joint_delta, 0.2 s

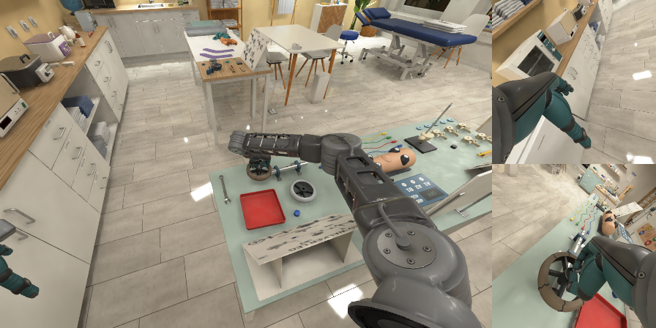R joints 53 67 -68 74 54 -101 135, 452 -627 96, -1 0 -100, -62 -78 0, 2, tips 18 33 106, 19 57 108, 6 44 72, -10 41 64. L joints 81 25 -62 96 49 -97 58, 600 60 390, 0 0 -100, -100 0 0, 96, tips 15 12 123, 21 -106 124, 4 -106 125, -13 -107 122. Torso joints 523. Head -60 47. Camera 200 -69 767, 35 -59 -73, -86 -51 0

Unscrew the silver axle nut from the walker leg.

R490529492549477542443498t500506497i501492496m500500497r500500497 E501500
